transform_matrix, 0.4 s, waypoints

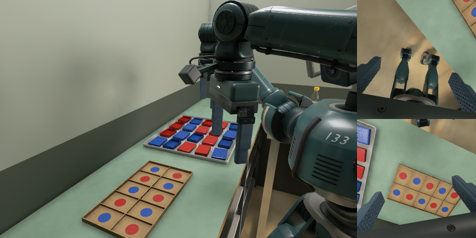R 342 -238 355, 0 0 -100, 0 100 0, 110. L 406 95 363, 0 0 -100, 0 -100 0, 110. Base. Camera 566 461 549, -16 -93 -34, -98 17 0
right matrix: -1.000 0.000 0.000 0.342 0.000 1.000 0.000 -0.238 0.000 0.000 -1.000 0.355; gripper: 0.110
left matrix: 1.000 0.001 0.001 0.406 0.001 -1.000 -0.001 0.095 0.001 0.001 -1.000 0.363; gripper: 0.110
base: 0.000 0.000 0.000

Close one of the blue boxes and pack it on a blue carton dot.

right matrix: -0.893 0.450 0.000 0.333 0.450 0.893 -0.002 -0.263 -0.001 -0.001 -1.000 0.282
left matrix: 1.000 0.001 0.001 0.406 0.001 -1.000 0.000 0.095 0.001 0.000 -1.000 0.364
